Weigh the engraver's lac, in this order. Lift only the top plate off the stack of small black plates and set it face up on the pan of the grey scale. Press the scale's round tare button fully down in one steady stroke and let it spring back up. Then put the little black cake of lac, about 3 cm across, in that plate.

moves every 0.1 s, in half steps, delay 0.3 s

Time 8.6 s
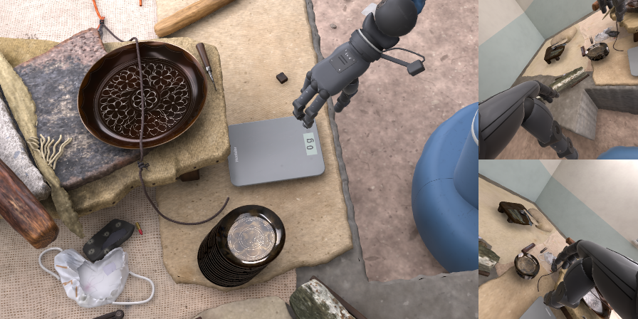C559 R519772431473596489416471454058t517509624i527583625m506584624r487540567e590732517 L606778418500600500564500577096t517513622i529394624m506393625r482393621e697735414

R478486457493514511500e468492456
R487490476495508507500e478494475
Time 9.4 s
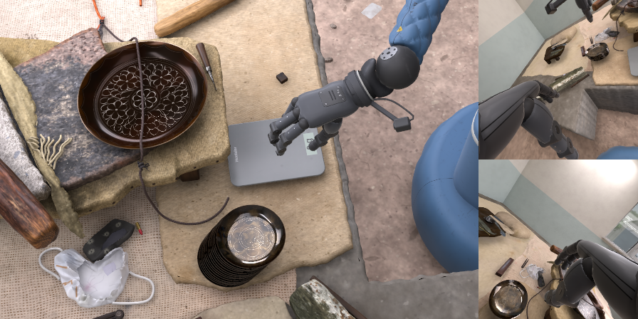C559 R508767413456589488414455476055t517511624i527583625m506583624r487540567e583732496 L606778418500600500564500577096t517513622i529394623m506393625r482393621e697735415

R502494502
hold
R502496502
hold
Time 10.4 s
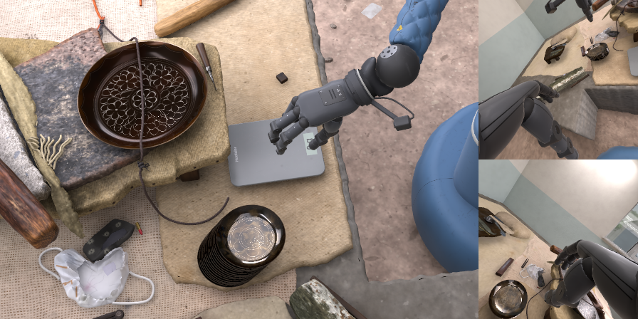C559 R508767413457589488414455476055t517511624i527583625m506583624r487540567e583733497 L606778418500600500564500577096t517513622i529394623m506393625r482393621e697735415

R502546502e499544496 L502546502e500542498
R502546500e499544496 L502548500e500542498
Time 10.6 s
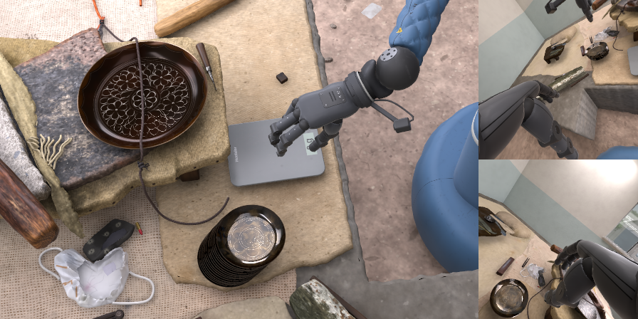C559 R508769413457589488414455476055t517511624i527583625m506583624r487540567e583734497 L606780418500600500564500577096t517513622i529394624m506393625r482393621e697737414

R502544500e497542496 L502546500e500542498
R502540500502502500500e497542496 L502542502e497540494
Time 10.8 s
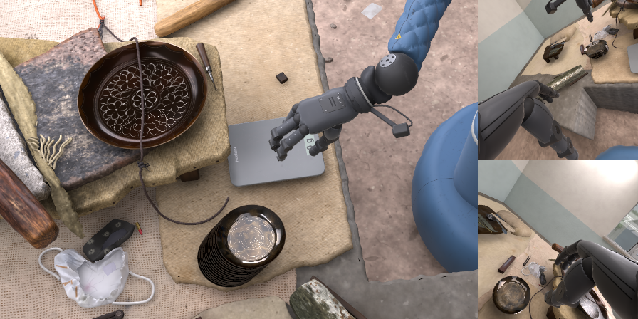C559 R508775413457589488414455476055t517511624i527583625m506583624r487540567e583741497 L606786418500600500564500577096t517513622i529394624m506393625r482393621e697743414

R502536502e498542498 L502536502e494540489
R502534500500500500500e498542500 L502534500e493540481
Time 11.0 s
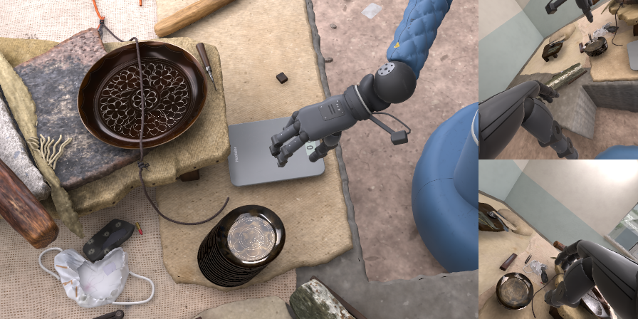C559 R508781413457589488414455476055t517511624i527583625m506583624r487540567e583746497 L606792418500600500564500577096t517513622i529394624m506393625r482393621e697748414

R502538502e498542500 L502538500502500500500e491540477
R502540502e498542500 L500540502e491540477
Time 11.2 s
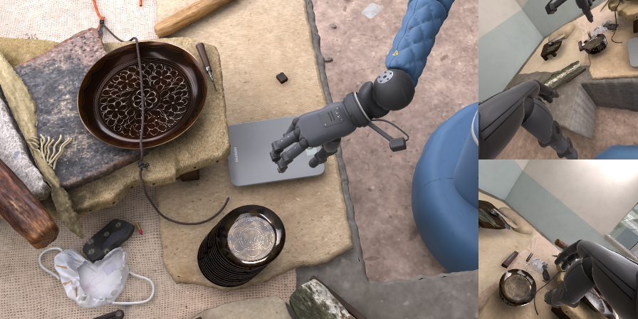C559 R508785413457589489414455476055t517511624i527583625m506583624r487540567e583750496 L606797418500600500564500577096t517513622i529394624m506393625r482393621e697752413

R502536502e498542500 L502536502e491540481
R500534500e498542498 L504538501502500498500e494540487
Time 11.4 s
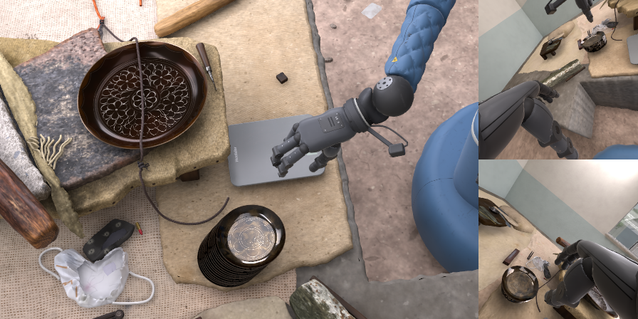C559 R508790413457590489414455476055t517511624i527583625m506583624r487540567e583755497 L606801418500600500564500577096t517513622i529394623m506393625r482393621e696757410

R502534500e498542498 L504542501e495540493
R502536500e498542500 L503548504504500497500e497542496
